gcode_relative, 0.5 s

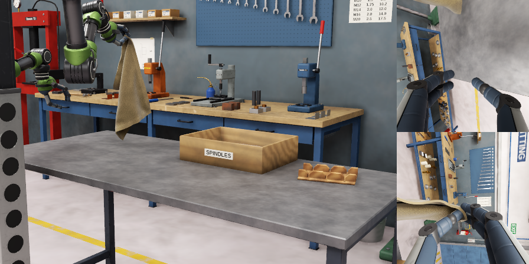R 579 8 495, 98 14 -14, 14 2 99, 0, tips 0 -7 145, 12 4 147, -12 5 148. L 433 278 191, 65 -17 -74, -72 19 -67, 32, tips 0 25 145, 12 -24 147, -12 -24 146. Base. Camera -1070 -1598 458, 80 58 -17, 59 -81 0

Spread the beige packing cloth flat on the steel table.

T1 G91 G1 X0.0 Y0.0 Z0.0 A0.0 B0.0 C0.0 S0.3
T2 G91 G1 X0.0 Y0.0 Z0.0 A0.0 B0.0 C0.0 S31.7
